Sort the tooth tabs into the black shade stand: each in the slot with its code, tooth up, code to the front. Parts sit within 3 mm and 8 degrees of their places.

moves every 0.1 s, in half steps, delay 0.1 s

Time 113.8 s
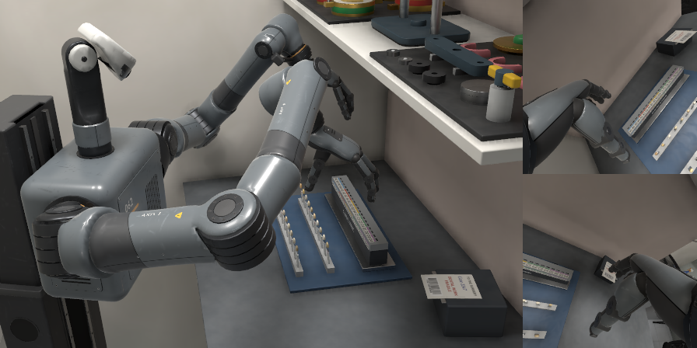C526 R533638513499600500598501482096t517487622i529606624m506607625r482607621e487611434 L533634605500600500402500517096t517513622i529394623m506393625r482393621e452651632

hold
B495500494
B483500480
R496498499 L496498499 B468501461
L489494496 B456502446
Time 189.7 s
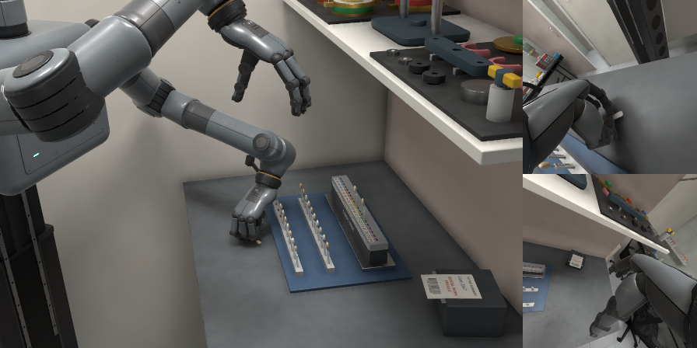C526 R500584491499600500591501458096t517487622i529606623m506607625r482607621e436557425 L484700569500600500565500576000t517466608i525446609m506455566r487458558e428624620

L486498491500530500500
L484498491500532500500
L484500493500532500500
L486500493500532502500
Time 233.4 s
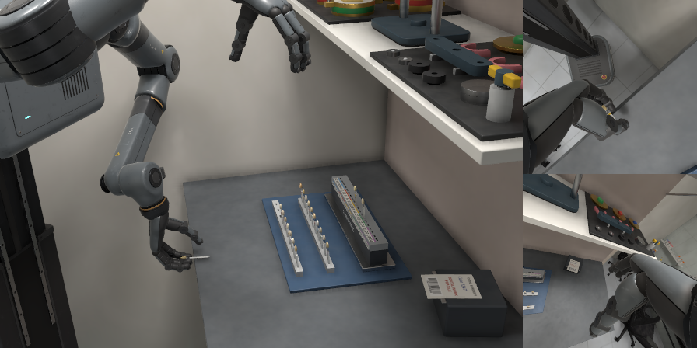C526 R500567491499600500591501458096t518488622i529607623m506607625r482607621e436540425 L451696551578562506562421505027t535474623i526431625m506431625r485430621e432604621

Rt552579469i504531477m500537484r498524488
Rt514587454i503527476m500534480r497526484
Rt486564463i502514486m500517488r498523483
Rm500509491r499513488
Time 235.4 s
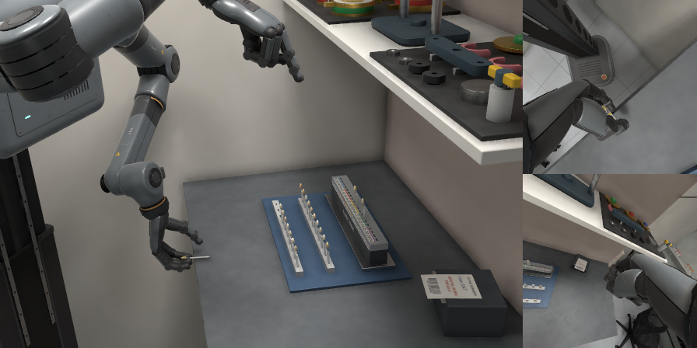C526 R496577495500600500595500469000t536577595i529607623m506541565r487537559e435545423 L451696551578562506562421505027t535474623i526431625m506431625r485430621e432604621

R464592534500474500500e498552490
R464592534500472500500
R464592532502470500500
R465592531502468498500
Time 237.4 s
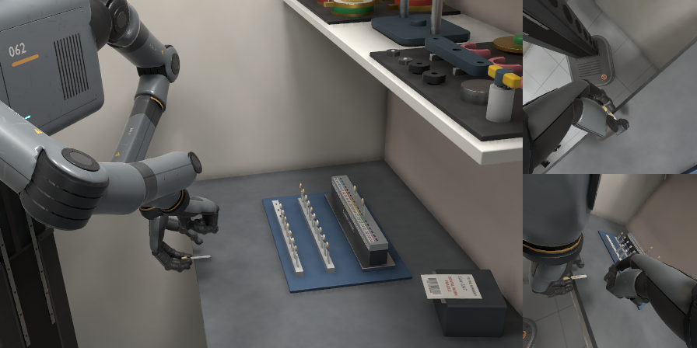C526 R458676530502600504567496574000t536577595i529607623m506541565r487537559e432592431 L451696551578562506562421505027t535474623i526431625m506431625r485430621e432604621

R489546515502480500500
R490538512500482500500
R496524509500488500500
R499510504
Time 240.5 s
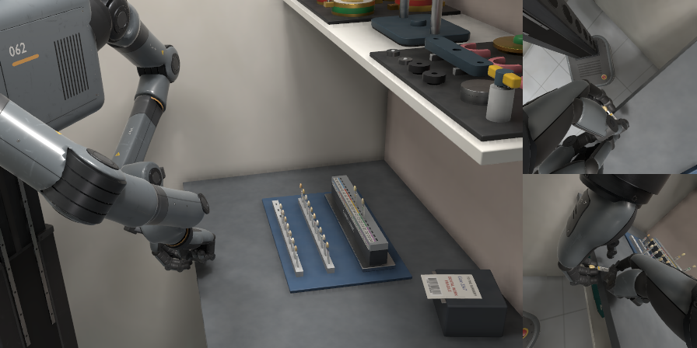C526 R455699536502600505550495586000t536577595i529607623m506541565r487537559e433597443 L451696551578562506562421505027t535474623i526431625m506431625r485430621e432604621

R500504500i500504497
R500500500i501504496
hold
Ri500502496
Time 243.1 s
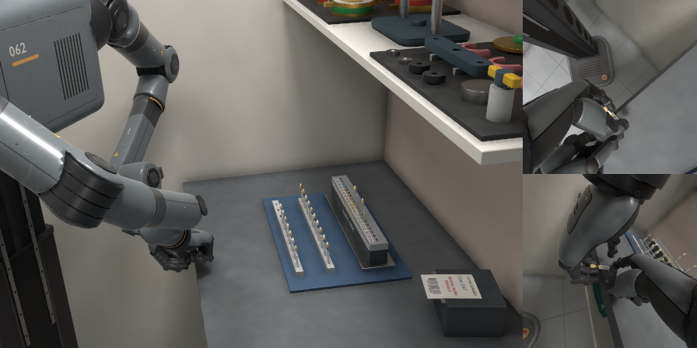C526 R453699536503600505550495586000t536577595i530612620m506541565r487537559e432598443 L450696551578562506562421505027t535474623i526431625m506431625r485430621e431604621

R494500499i500499500 L494500499
R494500499i500497500 L494500499
R494500499 L492500500
R492500500i500499499 L492500500
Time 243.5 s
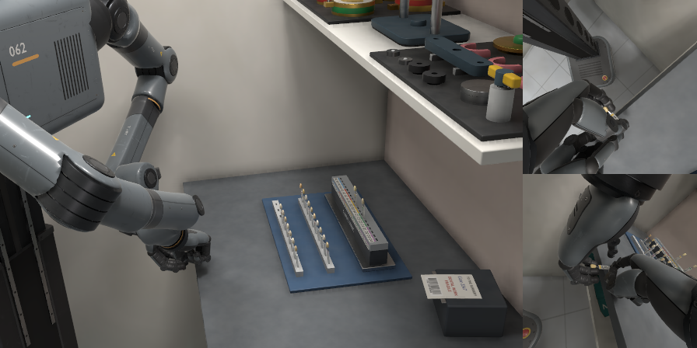C526 R452699536502600505550495586000t536577595i530612620m506541565r487537559e432599442 L449696551578562506562421505027t535474623i526431625m506431625r485430621e431604621

R492500500i500498500 L494500499
L496498499
R498502498i500500501
L498500500
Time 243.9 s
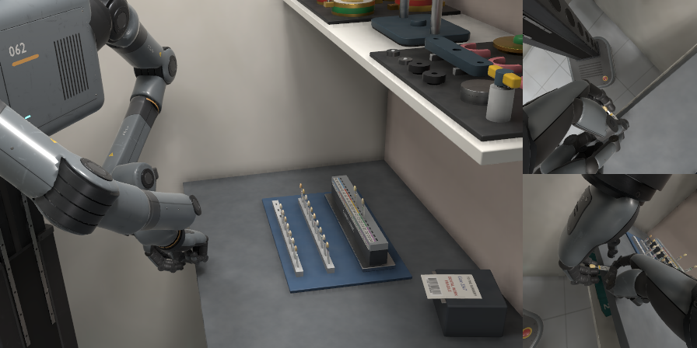C526 R450699536502600505550495586000t536577595i529609620m506541565r487537559e431599441 L447696551578562506562421505027t535474623i526431625m506431625r485430621e430604621

Ri500499501
R500500500i500499500
Ri500499500
hold
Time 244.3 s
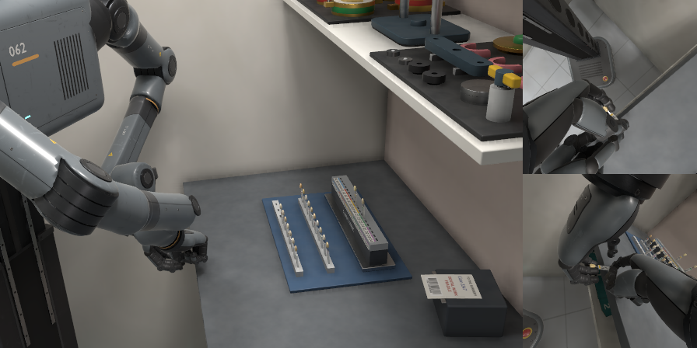C526 R450699536502600505550495586000t536577595i530610620m506541565r487537559e431600441 L447696551578562506562421505027t535474623i526431625m506431625r485430621e430604621

hold
L500502500501500494500
L498504498500500488500
Ri500499501 L496508499499500486500
L496508499501498484500
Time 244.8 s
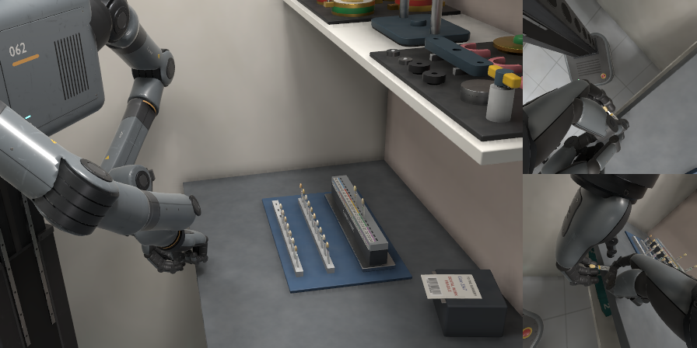C526 R450699536502600505550495586000t536577595i530610620m506541565r487537559e431600441 L447697551582557506557418505027t535474623i526431625m506431625r485430621e429605621

L494508499500498480500
L493508497500500478500
L495510497500500478500
Ri500500499 L498510498500500478500
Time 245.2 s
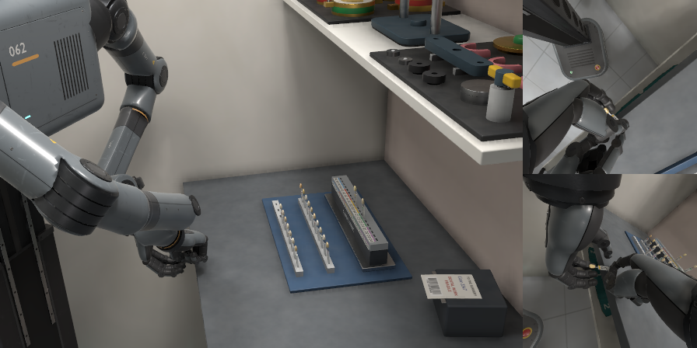C526 R450699536503600505550495586000t536577595i530610621m506541565r487537559e431600441 L446698551590544506544410505027t535474623i526431625m506431625r485430621e424609619

L498508498500498478500
Ri500499500 L498508498500498478500
L500506498500500478500
L500506498500500478500
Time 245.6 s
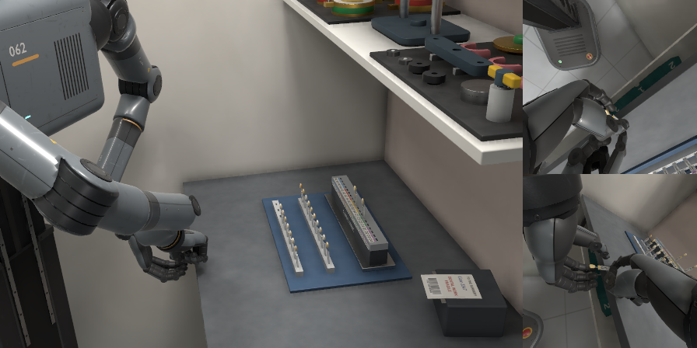C526 R450699536502600505550495586000t536577595i530610620m506541565r487537559e431600441 L446699550596528507527404506027t535474623i526431625m506431625r485430621e421613615

L502506498500498480500
L502506500500498482500
L502504500501500484500
L500502498500500488500
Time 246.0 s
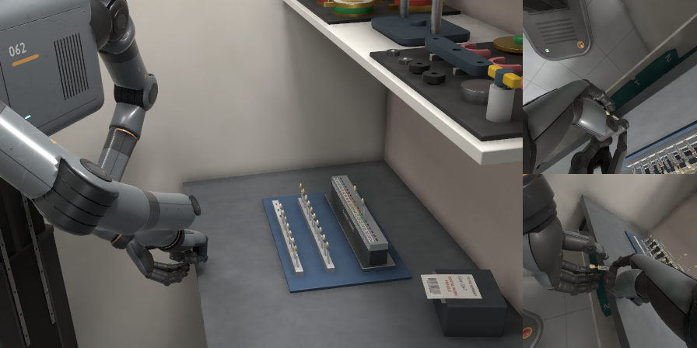C526 R450699536503600505550495586000t536577595i530610620m506541565r487537559e431600441 L446700550599513508512401506027t535474623i526431625m506431625r485430621e418617612

L500500498501500494500
hold
hold
Lt490498501i500504500m500494500r499494500
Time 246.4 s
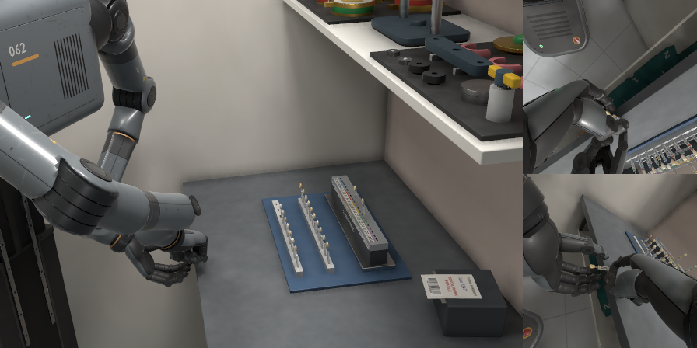C526 R450699536503600505550495586000t536577595i530610620m506541565r487537559e431600441 L446700550599508508508400506027t535474623i526431625m506431625r485430621e417618610

Lt488497501
Lm500495500
hold
hold
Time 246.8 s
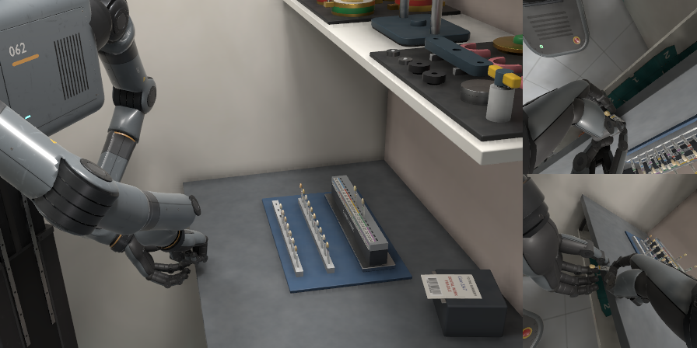C526 R450699536502600505550495586000t536577595i530610620m506541565r487537559e431600441 L446700550599509508508400506025t524471624i525435625m506424625r485424621e417618610

Ri500499501
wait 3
Ri500500501 L500500498
Ri500501500 L501500496
hold
Ri500498500
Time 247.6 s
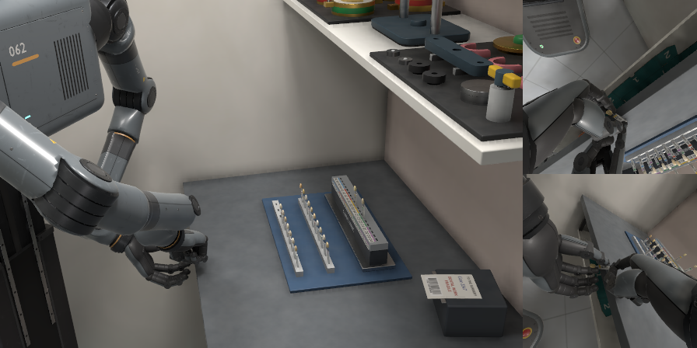C526 R450699536503600505550495586000t536577595i530611621m506541565r487537559e431600441 L446700549599509508508400506025t523471624i525435625m506424625r485424621e417618610

Ri500500499
Ri500501499
Ri500502498
Ri500502498
Ri500502497
hold
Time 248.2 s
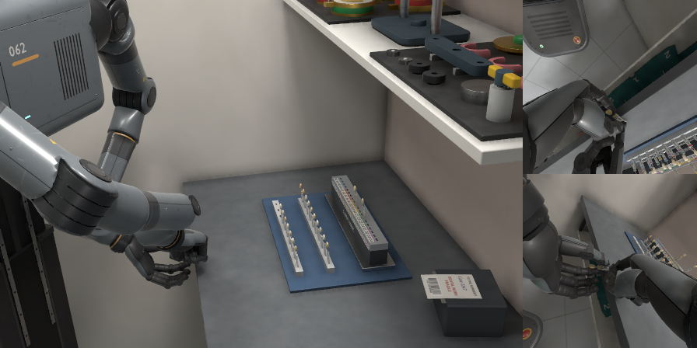C526 R450699536503600505550494586000t536577595i529609622m506541565r487537559e431600441 L446700549599509508508400506025t523471624i525435625m506424625r485424621e417618610

Ri500502496 Lt500492500i499506500
Ri500502497 Lt500485498i499508499
Ri500500499 Li499509499
Ri500499502 Li499510498
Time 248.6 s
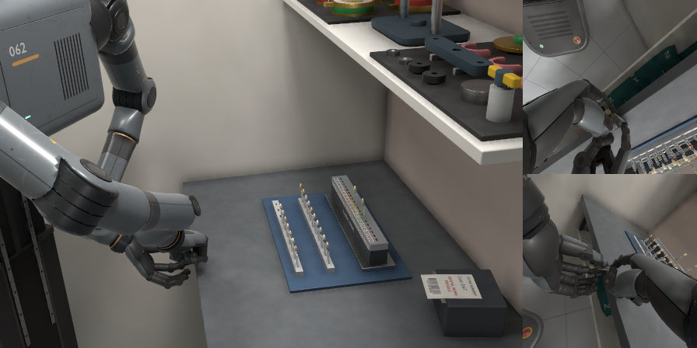C526 R450699536502600505550495586000t536577595i530611618m506541565r487537559e431600441 L446700549599509508508400506012t523461624i525441624m506424625r485424621e417618610

Ri500500502 Lt501497499i499510497
Ri500499502 Lt501495498i499512496
Lt502493496i499513494
Lt502492496i499513494
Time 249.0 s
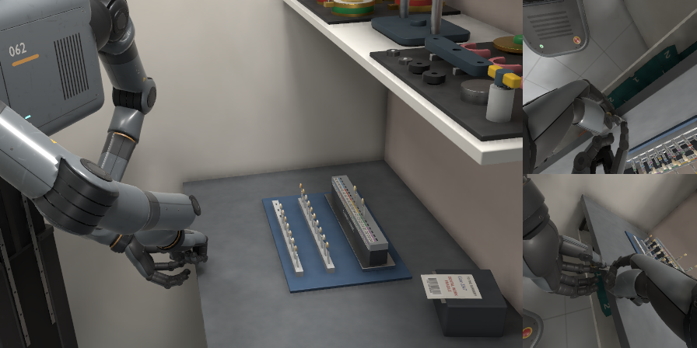C526 R450699536502600505550495586000t536577595i530611620m506541565r487537559e431600441 L446700549599509508508400506009t523461623i524446624m506424625r485424621e417618610

Ri500498501 Lt502488495i499513494
Lt502482493i499513494
Lt502481493
hold
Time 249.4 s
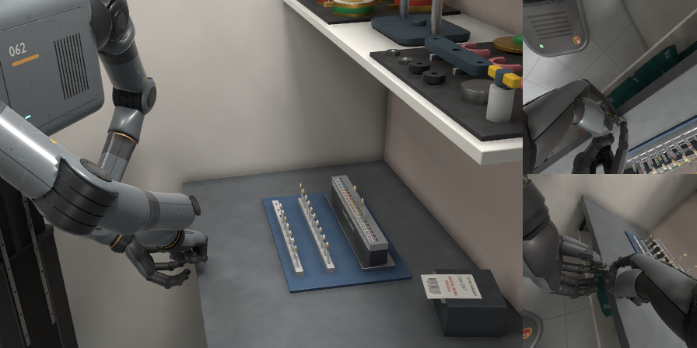C526 R450699536503600505550495586000t536577595i530610621m506541565r487537559e431600441 L446700549599509508508400506008t524460623i524447623m506424625r485424621e417618610

hold
R499488496500502500500i500499500 Li500506497
R500472492498506500500 Li499507496
R505452483498508500500 Li499510495
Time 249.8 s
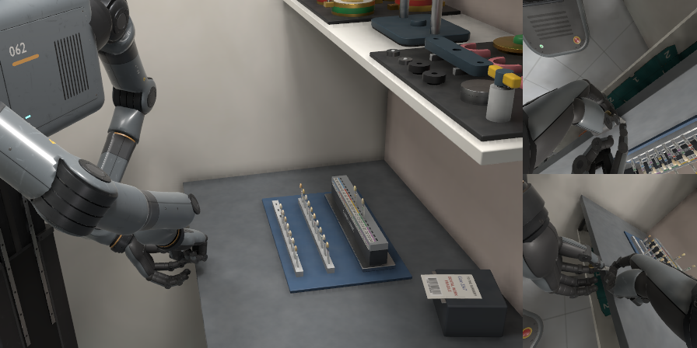C526 R450698535503600505551495586000t536577595i529609621m506541565r487537559e431599440 L446700549599509508508400506007t524458622i524444624m506424625r485424621e417618610

R510438467498510500500i500501500 Li499513495
R519440443500512502500
R529450423498512502500
R536456413498512502500 L500492498
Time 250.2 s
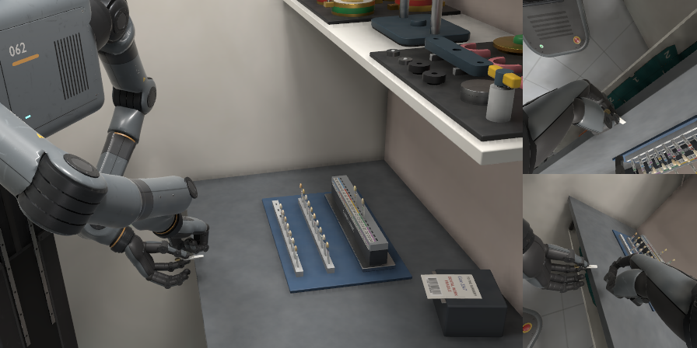C526 R453685526502600504558496581000t536577595i530610621m506541565r487537559e430593430 L446700549599509508508400506006t524457622i524443624m506424625r485424621e417618610

R537462411498512502500 L500482500
R537464409498514500500 L502470502
R537462409498514500500 L504458501
R535462411498514502500 L508452500
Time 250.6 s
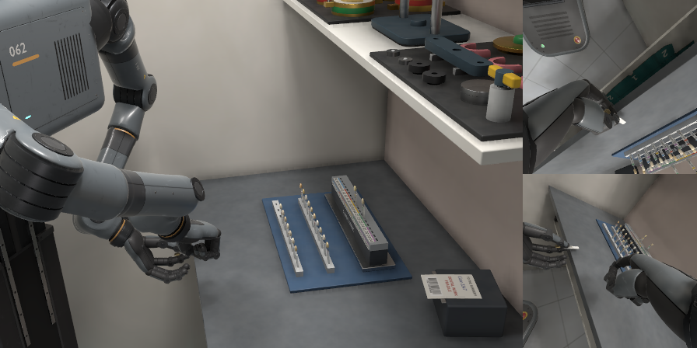C526 R461677506502600502566497575000t536577595i530610621m506541565r487537559e428580417 L447695549599509508508401506006t524457622i524443624m506424625r485424621e418617611

R537462409498514502500 L515448501
R539464409498512502500 L519448502
R537464411498512502500 L521450502
R535466420498512500500 L521454502
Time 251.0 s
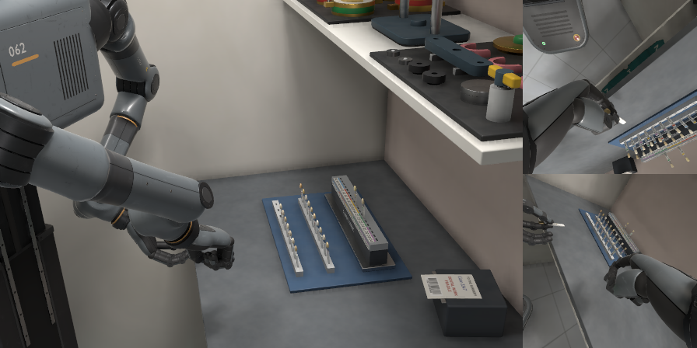C526 R469668486501600501573499568000t536577595i530610621m506541565r487537559e424564409 L450684550599509508509401506006t524456622i524443624m506424625r485424621e419612616

R529470431498510500500 L519456502
R520478449498508502500 L513468502
R512486467498508502500 L508480500
R507494484 L504490501
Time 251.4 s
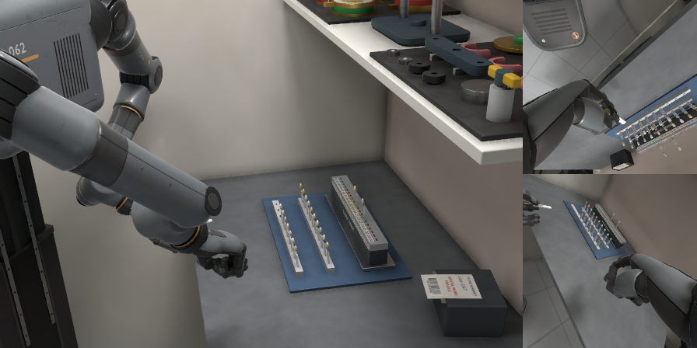C526 R475663472500600500578500563000t536577595i530610621m506541565r487537559e423550408 L453676550599509508509401506006t524456622i524443624m506424625r485424621e421609620

hold
hold
hold
hold
L504500497500496500500
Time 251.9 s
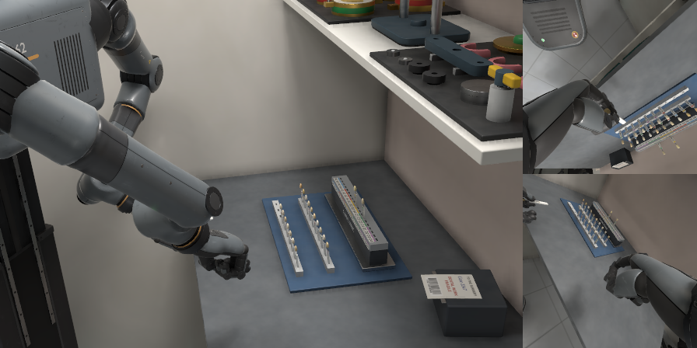C526 R475662471500600500579500561000t536577595i530610621m506541565r487537559e423548408 L454675550599509508508400506006t524456622i524443624m506424625r485424621e421608620

L513500495498492502500
L521498494499488506500
L529498492498482511500
L536500489496476511500
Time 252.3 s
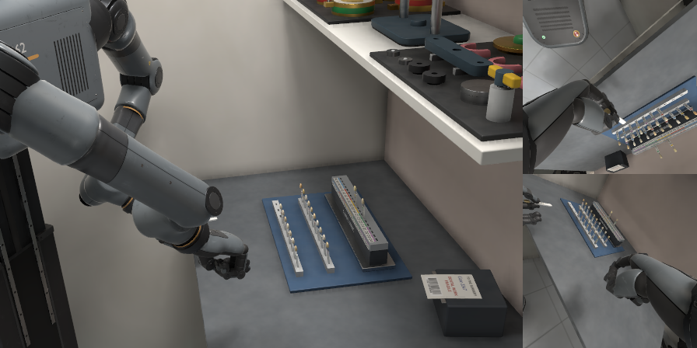C526 R475662471500600500579500562000t536577595i530610621m506541565r487537559e423548408 L457675549598512515511401507006t524456622i524443624m506424625r485424621e421610619

L542498487496470513500
L549496488495464517500
L553496489492460520500
L557494491488454521500e512532459
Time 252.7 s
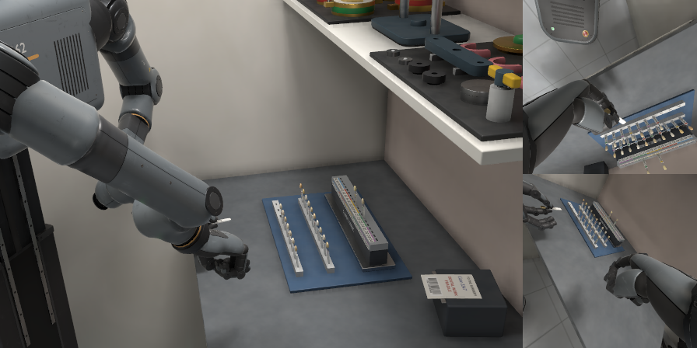C526 R475662471500600500579500562000t536577595i530610621m506541565r487537559e423548408 L467675548590523537519403514006t524456622i524443624m506424625r485424621e421615613

L558492493484450522500e520530457
L560490492480444522500e526528456
L562490494474438524500e532522457
L561488498470434522500e535514462
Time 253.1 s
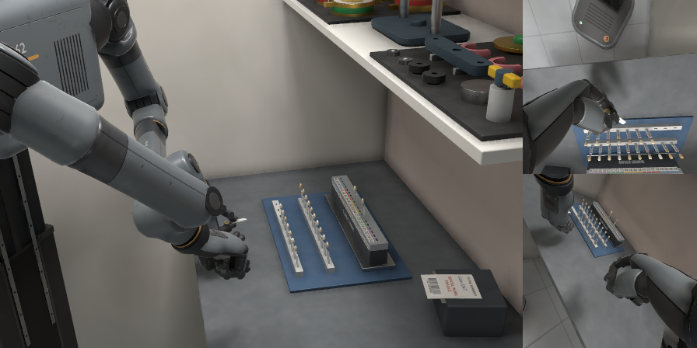C526 R475662471500600500579500562000t536577595i530610621m506541565r487537559e423548408 L479674547563543564525410536006t524456622i524443624m506424625r485424621e425622603

L564486502463426520500e535508473
L564484504456418515500e531502484
L567480507451410510500e519498494
L568480513447404500500e501496506
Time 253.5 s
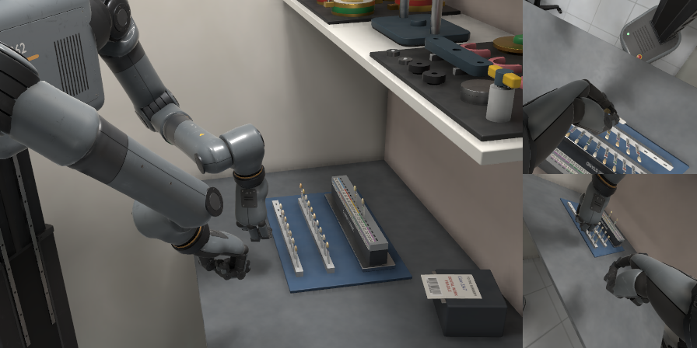C526 R475662471500600500579500562000t536577595i530610621m506541565r487537559e423548408 L491672547514570570505428570006t524456622i524443624m506424625r485424621e433624597

L571476518443394489500e477498517
R498500500 L571474527444392476500e455500519
L568472533453398467500e440504514
L560472537464406462500e435508503
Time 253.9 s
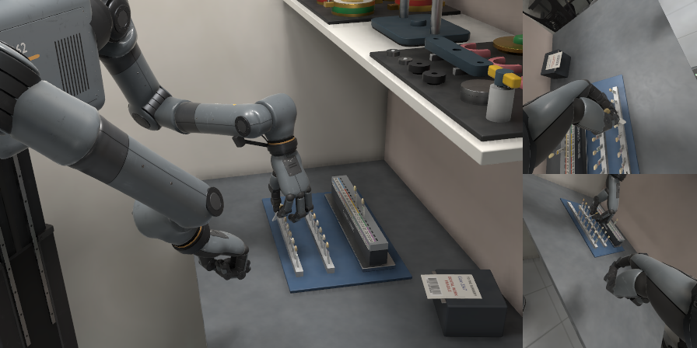C526 R475662471500600500579500562000t536577595i530610621m506541565r487537559e423548408 L506668550480593531439463570006t524456622i524443624m506424625r485424621e429624599

L555472540474416462500e439510492
L549474543482426463500e448510486
L541478543491438467500e462510481
L535480542496448472500e471510479
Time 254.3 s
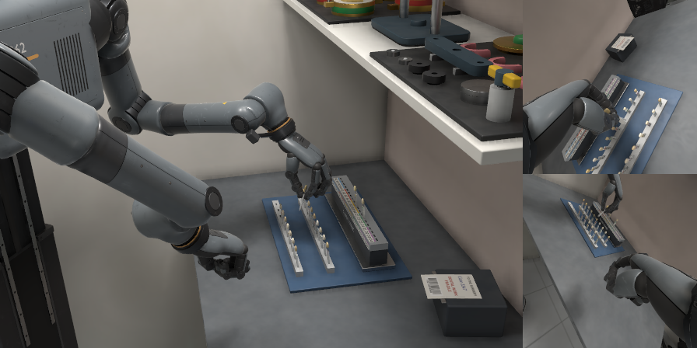C526 R475662471500600500579500562000t536577595i530610621m506541565r487537559e423548408 L518662558496600505403495524006t524456622i524443624m506424625r485424621e417626598

L528482539500456478500e482510479
L522484536500462482500e488508480
L516486531501470484500e491506484
L513490526502478487500e494504489
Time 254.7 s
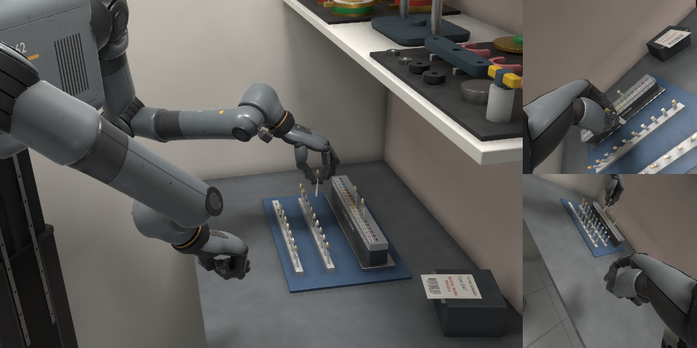C526 R475662471500600500579500562000t536577595i530610621m506541565r487537559e423548408 L525658567510599504401510492006t524456622i524443624m506424625r485424621e413628594

L510494520502484491500e498504490
L507496513503490495500e501504494
L503498505502494498500e500502498
hold
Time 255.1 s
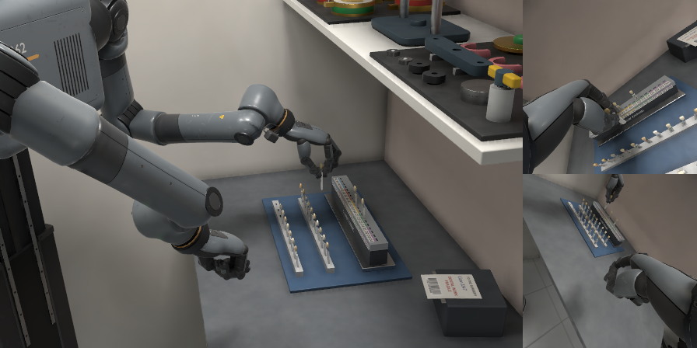C526 R475662471500600500579500562000t536577595i530610621m506541565r487537559e423548408 L527657571515599507403516481006t524456622i524443624m506424625r485424621e412629592

hold
L515500503
L536500507
L563510510
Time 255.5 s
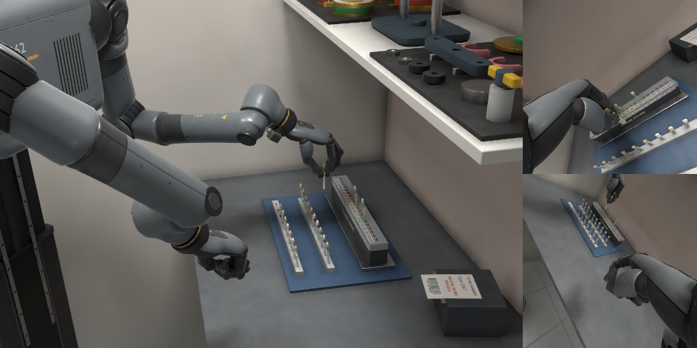C526 R475662471500600500579500562000t536577595i530610621m506541565r487537559e423548408 L529657571515599507403516481006t524456622i524443624m506424625r485424621e413629592

L580520513500502500500
L573526510
L557528509
L538534507
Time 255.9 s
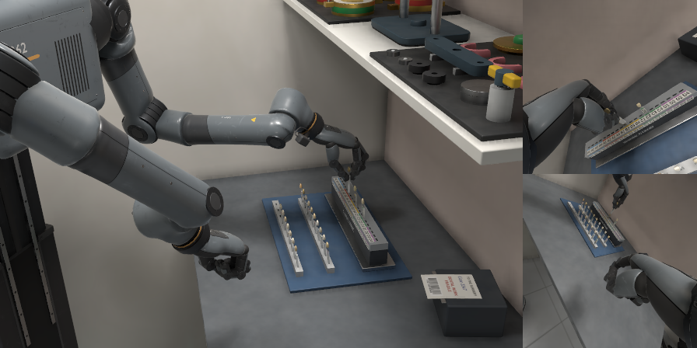C526 R475662471500600500579500562000t536577595i530610621m506541565r487537559e423548408 L544661573515599506403516482006t524456622i524443624m506424625r485424621e426628590

L523538504
L511532502
L504522501
hold
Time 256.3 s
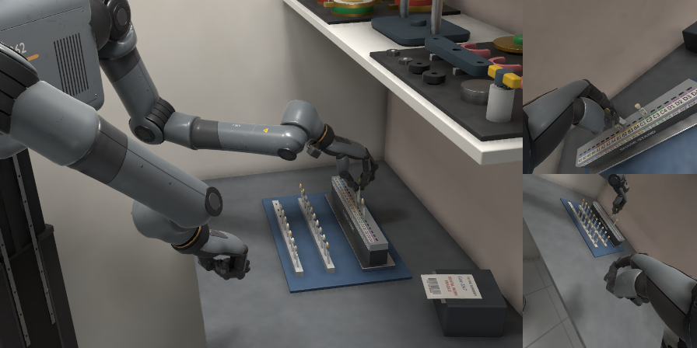C526 R475662471500600500579500562000t536577595i530610621m506541565r487537559e423548408 L549668574515599507403516482006t524456622i524443624m506424625r485424621e431628588

hold
L498500498
hold
hold
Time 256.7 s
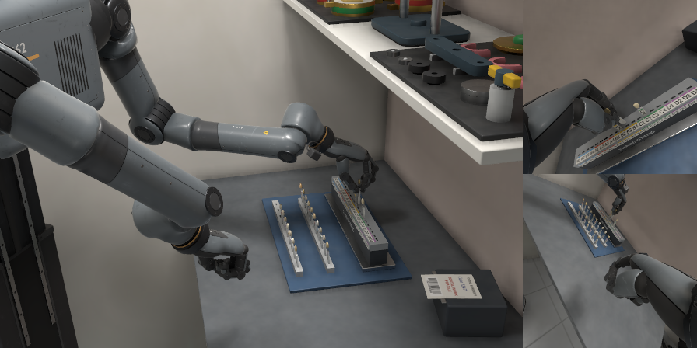C526 R475662471500600500579500562000t536577595i530610621m506541565r487537559e423548408 L549669574515599507403516482006t524456622i524443624m506424625r485424621e431628588

hold
L500502500
L498506500
L498510500
L498512500
